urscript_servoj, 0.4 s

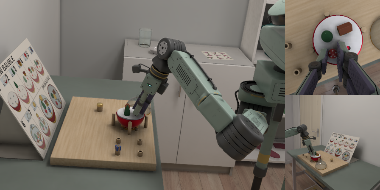R joints -73 100 56 126 -105 -94 141, 628 24 111, 35 -12 -93, -32 -95 0, 16. Torso joints 518. Camera 618 1220 671, 0 -92 -39, -100 -4 9
servoj([-1.2772, 1.7479, 0.9758, 2.1939, -1.8371, -1.6394, 2.4554])
rq_move(222)
set_torso([0.518])

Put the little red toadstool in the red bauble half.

servoj([-1.2783, 1.7459, 0.9782, 2.1973, -1.8347, -1.6376, 2.4545])
rq_move(190)
